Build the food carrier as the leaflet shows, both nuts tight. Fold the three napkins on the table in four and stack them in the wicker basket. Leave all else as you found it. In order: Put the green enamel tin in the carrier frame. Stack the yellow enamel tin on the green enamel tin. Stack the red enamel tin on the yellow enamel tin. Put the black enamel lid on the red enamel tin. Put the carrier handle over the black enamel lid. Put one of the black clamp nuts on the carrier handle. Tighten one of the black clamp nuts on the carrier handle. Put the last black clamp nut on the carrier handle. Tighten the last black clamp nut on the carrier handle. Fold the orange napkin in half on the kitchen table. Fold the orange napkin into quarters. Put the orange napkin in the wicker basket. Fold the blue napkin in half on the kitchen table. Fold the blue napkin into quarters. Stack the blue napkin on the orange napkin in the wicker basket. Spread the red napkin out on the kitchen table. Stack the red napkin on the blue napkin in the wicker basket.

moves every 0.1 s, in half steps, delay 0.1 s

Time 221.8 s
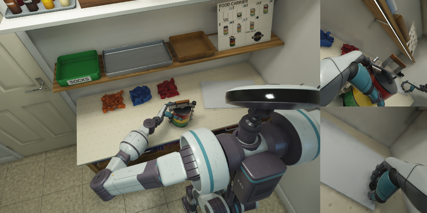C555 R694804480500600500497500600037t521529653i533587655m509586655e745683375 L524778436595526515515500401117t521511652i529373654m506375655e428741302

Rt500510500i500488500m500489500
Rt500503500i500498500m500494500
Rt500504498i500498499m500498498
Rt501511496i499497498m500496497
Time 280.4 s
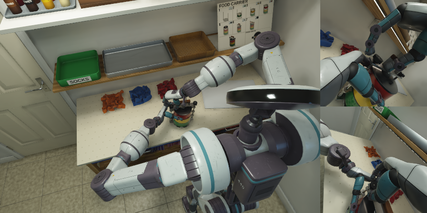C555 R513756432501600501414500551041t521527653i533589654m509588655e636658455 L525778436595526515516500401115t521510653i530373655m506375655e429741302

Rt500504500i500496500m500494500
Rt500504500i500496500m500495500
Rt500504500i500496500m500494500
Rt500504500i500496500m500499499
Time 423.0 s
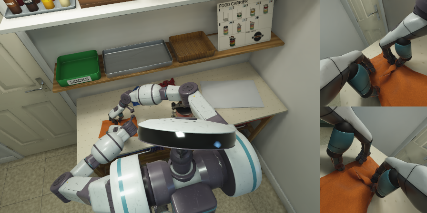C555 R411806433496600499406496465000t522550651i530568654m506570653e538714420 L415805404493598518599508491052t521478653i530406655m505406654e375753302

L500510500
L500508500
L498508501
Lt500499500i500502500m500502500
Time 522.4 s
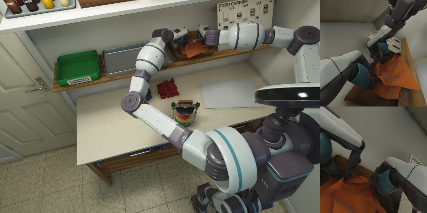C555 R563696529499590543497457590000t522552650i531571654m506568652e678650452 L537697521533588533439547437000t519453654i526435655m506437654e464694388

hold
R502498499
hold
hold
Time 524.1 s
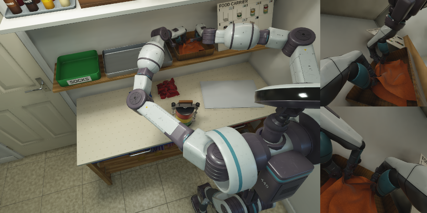C555 R561700538499590543497457590000t522552650i531571654m506568652e673654454 L534701530533588534439547437000t519453654i526435655m506437654e470696394

R494518524 L493518522
R495520523 L495522521
R497520520 L495522521
R496520518 L495520521
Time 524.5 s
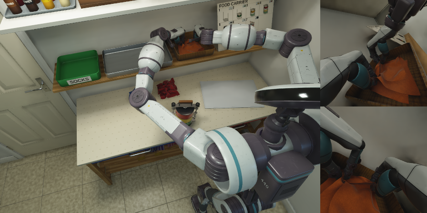C555 R559705543499590543497457590000t522552650i531571654m506568652e669656455 L532705535533588534439547437000t519453654i526435655m506437654e473697397

R497518514 L497518514
R497514510 L495514510
R498506507 L496510506
hold
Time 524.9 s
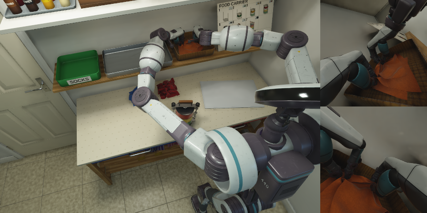C555 R559708546498590544497456590000t522553650i531571654m506568652e668658455 L532708539533588534439547437000t519453654i527435655m506437654e476698399

hold
hold
hold
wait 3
L499500503
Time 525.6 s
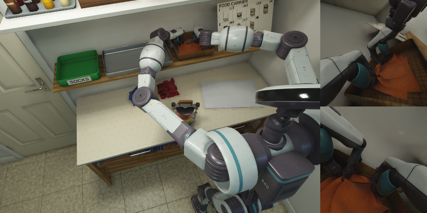C555 R559708546498590544497456590000t522553650i531571654m506568652e667659456 L532708539533588534439547437000t519453654i526435655m506437654e476698399

Rt502517494i498486495 L499494503t505472489
Rt501509497i498492497m500501500 L499492503t504480492i502513495m500502497
Rt500493501i499503499m500508501 Lt503497497i502498499m500492499
Rt500482503i500510501m500512502 Lt502509499i503487499m500488500
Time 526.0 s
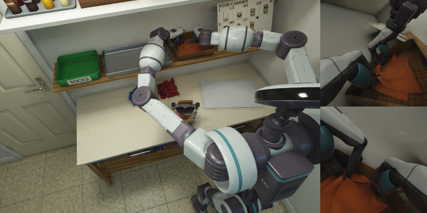C555 R558709547498590544497456590000t521553651i530571654m506569653e667659456 L532707539533588534439547437000t520452653i527434656m506435654e476698399

Rt500480503i500511501m500512502 Lt501512500i502492498m500485501
Rt500483502m500507501 Lt501514501i502485499
Rt499486501i500503500 Lt500506501i501493500m500495501
Rt499488501 Li500496500
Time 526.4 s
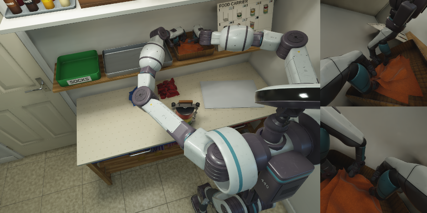C555 R559708547498590544497456590023t522539652i530582655m506582655e668658455 L532707539533588534439547437023t521464653i530422654m506420654e476697399

Rt499488502 Lt500499500i500501501
Rt499488502
hold
R499506498t499488502 L496496499
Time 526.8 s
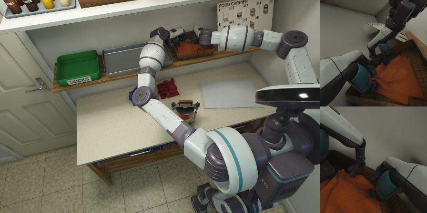C555 R559707547498590544497456590026t522536652i530582655m506582654e668658455 L532707539533588534439547437023t522463653i530420655m506420655e476697399

R498502501 L493492498
R498500501t499488503 L495492498
L497496499
R499500498t500492502 L495496498
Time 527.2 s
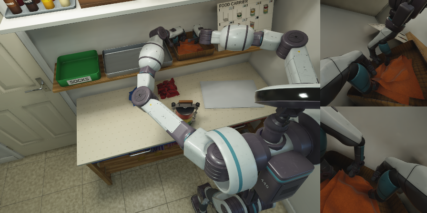C555 R559707547498590544497456590030t521532653i530582655m506582654e668658455 L531706538533588534439547437022t522463653i530421655m506420655e476697399

R502494499t500494501e502492499 L492490495
R504484499e503484497 L488482491
R503474497497498499500t500498500 L485476488499500503500
R504466494496498499500t500505499 L486470486495498504500
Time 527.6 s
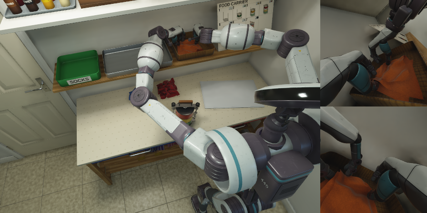C555 R559704547498590543497457590036t521526655i530582655m506582654e668656455 L529703537533588534439547437022t522463653i530421655m506420655e474696398

R506470494491496499500t501508499 L490476484494496506500
R509472495489494500500 L493476488492494507500e485466495
R509470495489494500500t500505499 L493474488492494507500e485462495
R508474493489496500500 L495474487492494507500
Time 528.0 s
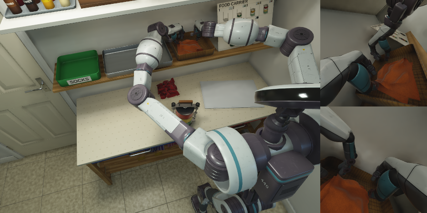C555 R561697545498593538494462592029t522532654i530582655m506582654e670653454 L527697534528591531439541433022t522463653i530421655m506420655e472690396

R507472491489496500500e511482494 L497474486492496507500
R507478491492496501500e511482494 L498478488494496506500
R508484493494496500500 L498484490495496504500
hold
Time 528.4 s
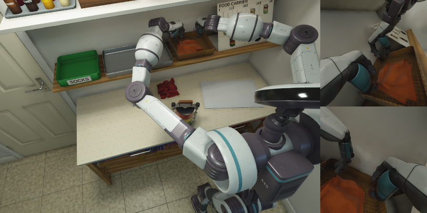C555 R562692543497595532491468594027t521534653i530582655m506582654e672649453 L526692531522594527439535429022t522463653i530421655m506420655e470684396

L500498500
hold
R498500501
hold
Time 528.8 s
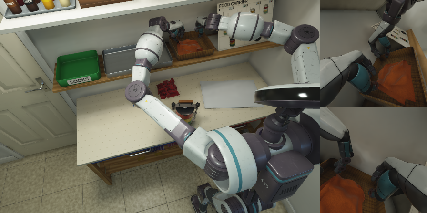C555 R563692543497595531490469595027t521534653i530582655m506582654e673649453 L526692530522594526440534428022t522463653i530421655m506420655e470683395

hold
hold
hold
hold
R498504501
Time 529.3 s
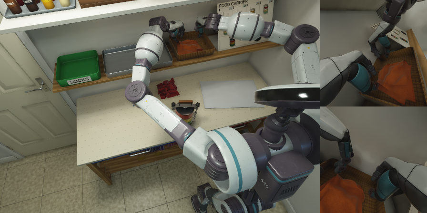C555 R563692542497595531490469595027t521534653i530582655m506582654e673648453 L526692530522594526440534428022t522463653i530421655m506420655e470683395

hold
hold
hold
Rt500503500i500497500m500496500 L486494486500498500500
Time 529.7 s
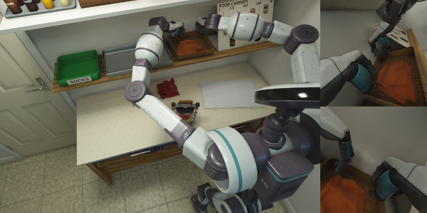C555 R562692543497595531490469595027t521534653i530582655m506582654e673649453 L526692530522594526440534428022t522463653i530421655m506420655e470683395

Rt500506500i500493500m500493500 L471488468502494499500
R493500492498500501500t500510500i500490500m500490500 L451478447504490499500
R485500482497500499500t500504500i500495500m500495500 L441474430503488497500e432494424
R475500473495498498500t500504500i500495500m500495500 L436472421503488497500
